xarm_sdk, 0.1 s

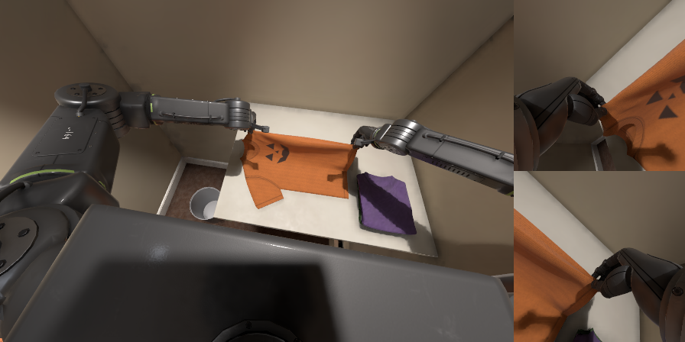R 533 -278 127, 1 0 -100, 100 1 1, 0, tips 14 36 103, 19 50 106, 3 48 105, -11 41 103, -24 43 92. L 532 105 128, 1 0 -100, -100 0 -1, 0, tips 15 -39 102, 19 -49 106, 4 -47 104, -10 -42 102, -23 -44 92. Base. Camera 117 10 639, 44 8 -89, 17 -99 0
right.set_servo_cartesian([532.8, -278.3, 127.4, 179.5, -0.1, 90.4])
right.set_gripper_position(4)
right.move_thumb(13.7, 36.1, 102.8)
right.move_index(19.3, 49.9, 106.3)
right.move_middle(3.5, 48.2, 105.3)
right.move_ring(-10.8, 41.3, 102.6)
right.move_little(-23.6, 42.6, 92.0)
left.set_servo_cartesian([532.3, 105.5, 128.2, -179.7, -0.1, -89.8])
left.set_gripper_position(0)
left.move_thumb(14.8, -39.3, 102.0)
left.move_index(19.3, -49.4, 105.6)
left.move_middle(3.8, -46.6, 104.4)
left.move_ring(-10.4, -42.4, 102.0)
left.move_little(-22.8, -43.7, 92.0)
base.move(0.0, 0.0, 0.0)

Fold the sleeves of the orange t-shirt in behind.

right.set_servo_cartesian([520.3, -278.1, 151.1, 179.7, -0.1, 90.5])
right.set_gripper_position(0)
right.move_thumb(18.3, 68.1, 81.8)
right.move_index(16.3, 27.0, 95.4)
right.move_middle(4.0, 36.6, 99.5)
right.move_ring(-10.8, 41.0, 102.6)
right.move_little(-23.5, 43.0, 92.0)
left.set_servo_cartesian([520.0, 105.6, 151.5, -179.9, 0.0, -89.9])
left.move_thumb(18.2, -67.3, 83.1)
left.move_index(16.0, -28.6, 95.9)
left.move_middle(4.2, -38.0, 99.7)
left.move_little(-23.1, -44.2, 92.0)
